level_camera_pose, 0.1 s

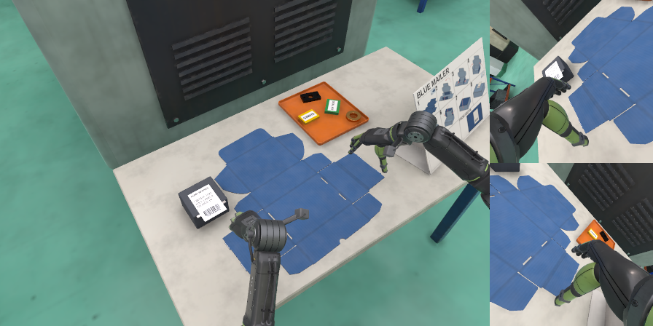R 330 869 711, 2 100 -2, -69 3 72, 96, tips 15 -12 123, 21 106 124, 4 106 125, -13 107 122, -28 104 102. L -27 875 455, 1 100 -1, 49 -2 -87, 96, tips 15 16 121, 21 -106 124, 4 -107 125, -13 -107 121, -27 -101 104. Base. Camera 989, -5 77 63, 100 6 0
R582717428502600498431503572096t500500500i500500500m500500500r500500500l500500500 L493719364501600499549498413096t500500500i500500500m500500500r500500500l500500500 B500500500

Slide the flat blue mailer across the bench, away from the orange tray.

R582719431502600498431503572096 L494722365501600498550498413096t501500500i500501500m500501501l499497498
